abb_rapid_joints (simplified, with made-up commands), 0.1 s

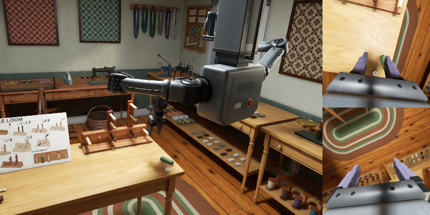R joints 7 123 -5 111 -70 32 -131, 383 -508 430, 14 5 -99, 91 -41 10, 94. L joints 92 45 -110 134 -72 -24 -15, 365 174 186, 23 -5 -97, -20 -98 0, 48. Torso joints 737. Base. Camera -722 1050 836, 72 -61 -33, -63 -78 6
T_ROB_R: MoveAbsJ [7.3,123.3,-5.1,110.6,-70.3,31.8,-130.9], v10, fine, tool0;
T_ROB_R: g_MoveTo 94.0;
T_ROB_L: MoveAbsJ [92.4,44.5,-109.6,133.7,-72.1,-24.3,-15.1], v10, fine, tool0;
T_ROB_L: g_MoveTo 48.4;
Set_torso [736.8];
Set_base [0.0,0.0,0.0];

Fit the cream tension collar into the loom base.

T_ROB_R: MoveAbsJ [7.3,123.1,-5.2,110.7,-70.1,31.5,-130.8], v10, fine, tool0;
T_ROB_L: MoveAbsJ [88.1,43.3,-112.5,135.9,-71.9,-27.4,-11.9], v400, fine, tool0;
Set_torso [738.7];
